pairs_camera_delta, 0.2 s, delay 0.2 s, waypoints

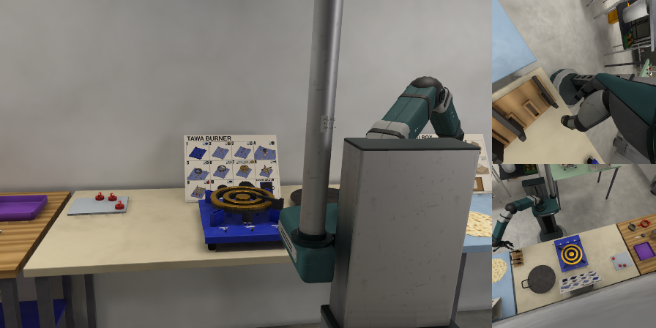R 632 127 1483, -47 72 51, 15 63 -76, 17, tips 15 24 124, 15 69 126, 7 43 74. Base. Camera 1464, 3 -97 -26

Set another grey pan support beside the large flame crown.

position x=+5 y=+43 z=+11 rotation rx=-0.5 ry=+1.3 rz=+0.0 grip=+1 thumb thumb_x=+0 thumb_y=-1 thumb_z=+1 index index_x=+0 index_y=+1 index_z=+0 middle middle_x=+0 middle_y=+0 middle_z=+0 | base forward=+0 left=+0 turn_left=+0.0
